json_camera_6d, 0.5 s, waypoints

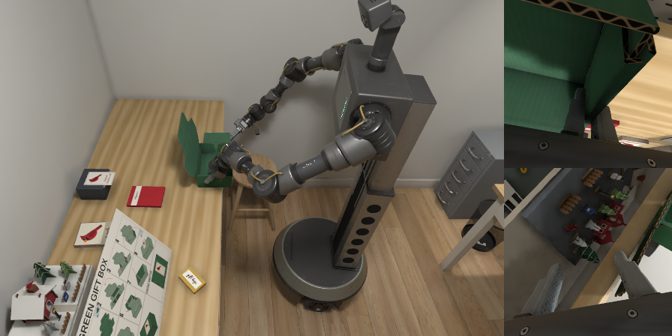R -122 -158 1844, -71 70 -4, 7 1 -100, 64. L -201 52 1519, -61 57 54, 4 71 -70, 9. Base. Camera 1976, 5 -70 -71
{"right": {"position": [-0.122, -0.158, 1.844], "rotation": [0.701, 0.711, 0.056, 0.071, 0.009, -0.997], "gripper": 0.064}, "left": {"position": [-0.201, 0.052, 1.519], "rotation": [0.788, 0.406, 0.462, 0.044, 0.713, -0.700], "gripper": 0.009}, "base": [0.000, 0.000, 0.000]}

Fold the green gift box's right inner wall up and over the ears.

{"right": {"position": [-0.126, -0.199, 1.774], "rotation": [0.702, 0.710, 0.056, 0.072, 0.008, -0.997], "gripper": 0.065}, "left": {"position": [-0.201, 0.053, 1.519], "rotation": [0.791, 0.404, 0.460, 0.044, 0.712, -0.700], "gripper": 0.005}, "base": [0.000, 0.000, 0.000]}
